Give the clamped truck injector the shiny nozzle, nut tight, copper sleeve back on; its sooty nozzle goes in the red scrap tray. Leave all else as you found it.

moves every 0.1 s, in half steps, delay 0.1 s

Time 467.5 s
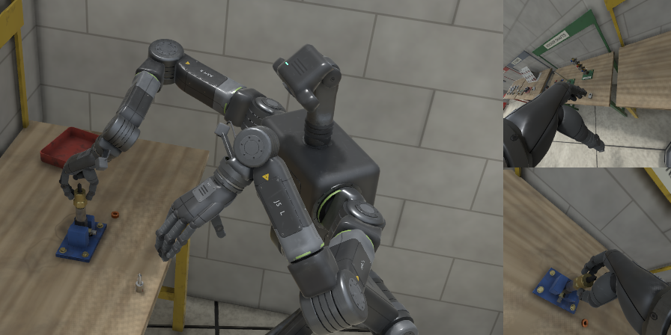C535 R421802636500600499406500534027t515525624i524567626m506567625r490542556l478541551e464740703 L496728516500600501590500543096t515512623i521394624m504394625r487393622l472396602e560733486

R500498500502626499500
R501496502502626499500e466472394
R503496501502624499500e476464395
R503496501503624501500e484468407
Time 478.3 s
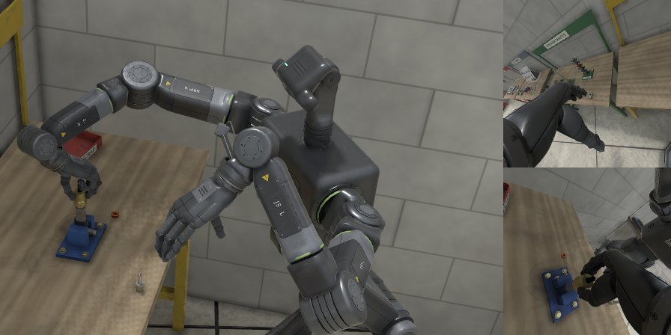C535 R421802636500600500578500562022t516527624i524564626m506564625r490540561l479540555e454740672 L496728515500600501590499543096t515512623i521394624m504394625r487393622l472396602e560733486

R502496499501382502500e511454503
R502498499500384500500
R502498499500382500500i499491497r499501498l500501499
R502498499500382500500
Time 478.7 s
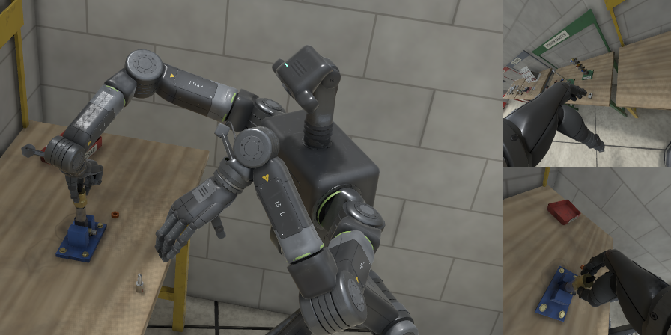C535 R421802636500600500513500599022t516527624i524564626m506564625r491540558l479540553e456732673 L496728515500600501590499543096t515512623i521394624m504394625r487393622l472396602e560733487

R502496499498382501500
R502496499498382501500t499512497r500501499l500501499
R502498499498382501500
R504498498500384500500
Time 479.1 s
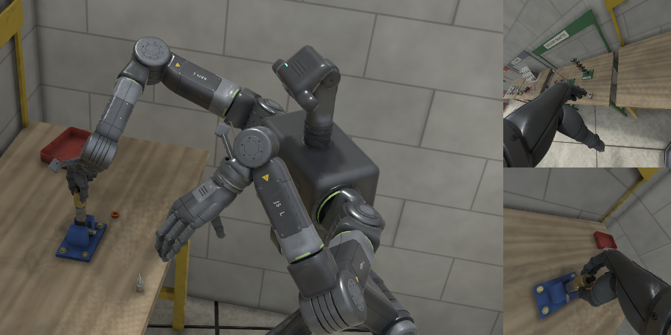C535 R421802636500600500440500580022t515527624i524563626m506564625r490541557l478541552e459729685 L496728515500600501590499543096t515512623i521394624m504394625r487393622l472396602e560733487

R504498500500382500500t501512497r500501499e539532611
R504498500500382500500t501511498i499492498m499495499e545550614
R504496500500382500500t502512497m499494498r500501499
R504498500500384500500
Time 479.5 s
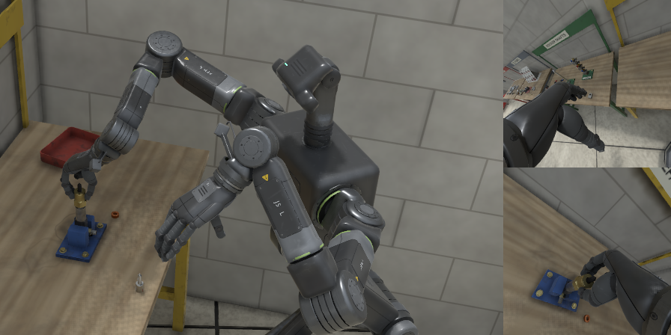C535 R421802636500600500401500516022t514527624i525563626m506564625r490542556l478542551e466733704 L496728515500600501590499543096t515512623i521394624m504394625r487393622l472396602e560733486

R504498500500388500500
R503498501498398501500i498491497
R503496501497406499500
R503496501497424499500e518508520
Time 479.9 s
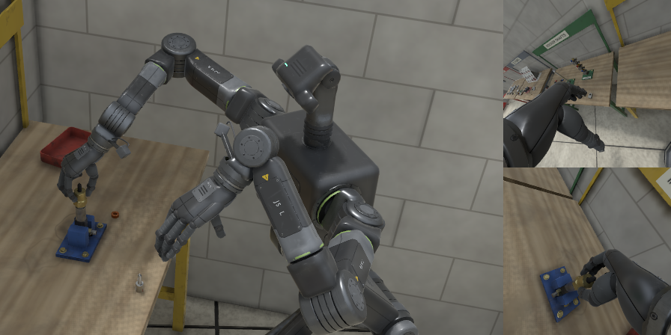C535 R421802636499600501415500447022t515527624i525563626m505564625r490543556l478542551e475741718 L496728515500600501590499543096t515512623i521394624m504394625r487393622l472396602e560733486

R503496501497456499500
hold
R502496499500498500500
hold
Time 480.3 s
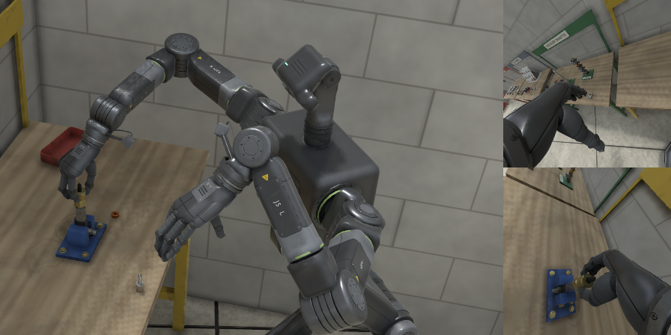C535 R421802636499600500432499426022t515527624i524563626m505564625r490543556l478542551e477742721 L496728515500600501590499543096t515512623i521394624m504394625r487393622l472396602e560733486

Rt500510498i498492498m500495499
R503498501500518500500t500504499i499497499m500498499
R503498501499540498500t500499500i500501500m500501500
R503498501500566500500e487504489
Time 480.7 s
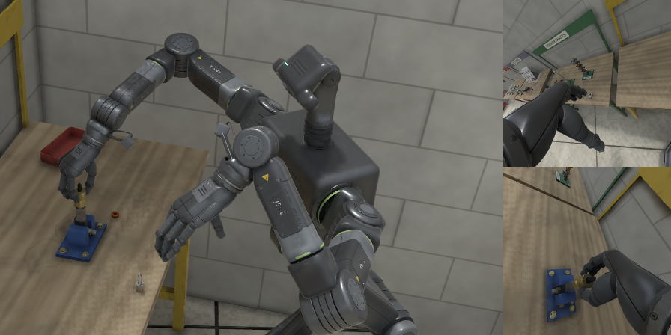C535 R421802636499600500428499431023t515526624i524564626m505565625r490543556l478542551e477741721 L496728515500600501590499543096t515512623i521394624m504394625r487393622l472396602e560733486

R503498501500586500500t501498500i500502500m500502500
R503498501500600500500t501498500i500502500m500502500
R502498499500612500500
R501498497500620500500t500501500
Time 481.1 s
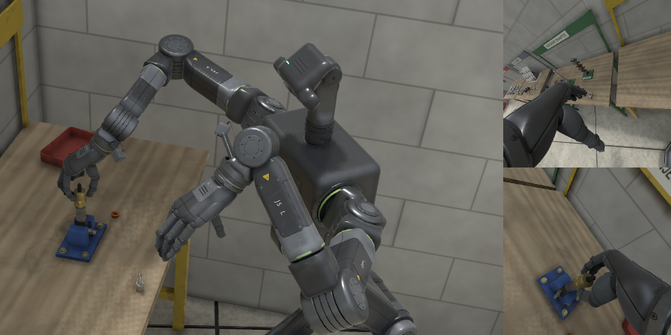C535 R421801636500600500401500490028t515524624i525567626m506568625r490543556l478541551e471740713 L496728516500600500590500543096t515512623i521394624m504394625r487393622l472396602e561732486

R501498497500626500500t500501500e439472394
R502498499500626500500i500501500m500501500r500499501l500499501
R501498502502626499500i500502500r500497503l501498503
R503496501502624499500i499502500r500498506l501498505e461494398
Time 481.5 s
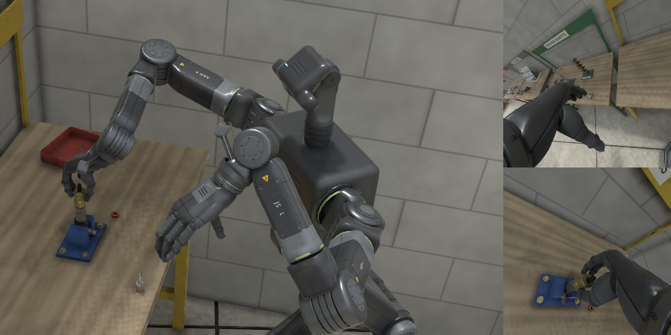C535 R421802636499600499418500558028t515525624i524568626m506568625r490542556l478541552e462737699 L496728515500600501590499543096t515512623i521394624m504394625r487393622l472396602e560733486

R504500500501624497500m501501500r500500505e473476399
R504500500500624500500r500500503l500500503e483470409
R501496502500626500500r500500503l500500503e488478418
R501496502500626500500l500500502
